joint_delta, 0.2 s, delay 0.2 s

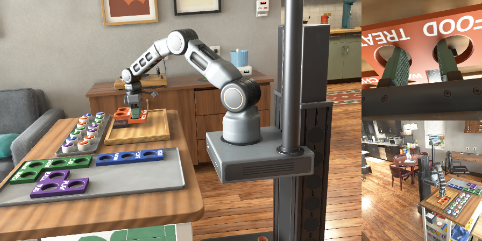R joints 43 46 75 -2 58 -38, 464 -385 863, -1 -3 -100, 8 100 -3, 42. Torso joints 440. Base. Camera 367 1187 1291, -7 -95 -29, -99 9 -7

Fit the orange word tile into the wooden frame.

R519537438497518442492 B500500500
